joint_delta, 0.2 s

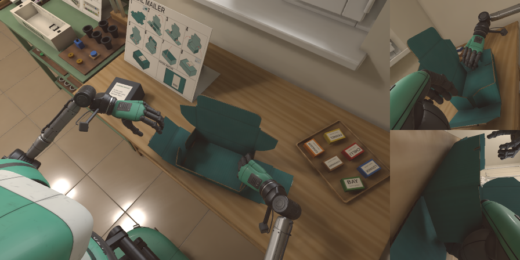R joints 33 29 -20 89 86 -62 -109, 585 -114 23, 63 32 -71, -28 94 18, 0, tips 14 41 124, 21 53 125, 3 55 125, -12 58 122, -28 61 109. L joints 9 45 9 124 89 -70 -30, 440 193 138, 13 -37 -92, -55 75 -38, 63, tips 15 -8 124, 21 -86 125, 4 -85 125, -13 -86 122, -27 -86 110. Torso joints 204. Base. Camera 257 -258 870, 33 39 -86, 66 -75 -9

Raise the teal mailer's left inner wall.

R500499499494499500499501t508519492i499491496m501491496r500496498l500500501 L475483566376646406240500t500500500i500500501m500500500r500500500l499496499 B500500500
